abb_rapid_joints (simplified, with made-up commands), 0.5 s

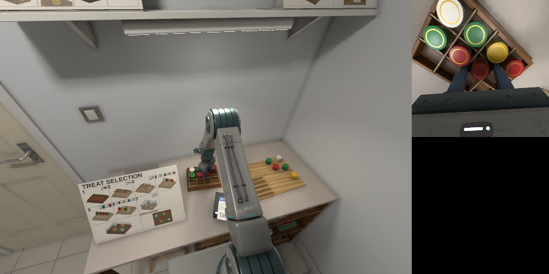R joints 4 56 2 95 -4 28 -39, 595 -24 50, 0 0 -100, 63 -77 0, 50. Torso joints 594. Base. Head -14 40. Camera 6 129 855, 74 -19 -64, -24 -97 0
MoveAbsJ [4.2,56.3,2.1,95.5,-3.5,28.4,-39.2], v10, fine, tool0;
g_MoveTo 49.7;
Set_torso [593.7];
Set_base [0.0,0.0,0.0];
Set_head [-14.0,40.0];

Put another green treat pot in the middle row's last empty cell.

MoveAbsJ [5.1,53.3,2.1,96.4,-3.2,30.4,-40.4], v40, fine, tool0;
